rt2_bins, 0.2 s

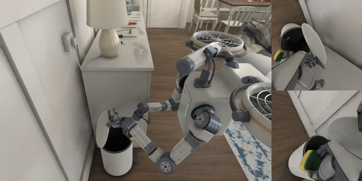R 389 -96 405, -2 -10 -99, 85 53 -7, 42, tips 16 12 125, 21 70 126, 4 68 126, -13 64 123, -27 64 109. L 502 -93 608, 34 -94 3, -25 -7 96, 50, tips 15 -14 125, 21 -79 126, 4 -79 125, -12 -80 122, -27 -82 109. Camera 384 665 1360, -2 -80 -60, -100 2 2

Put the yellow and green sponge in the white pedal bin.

0 160 133 116 137 134 119 184 128 128 128 128 128 128 128 128 128 128 128 128 128 128 128 128 128 128 128 128 128 122 128 128 128 128 128 128 128 128 128 128 128 128 128 128 128
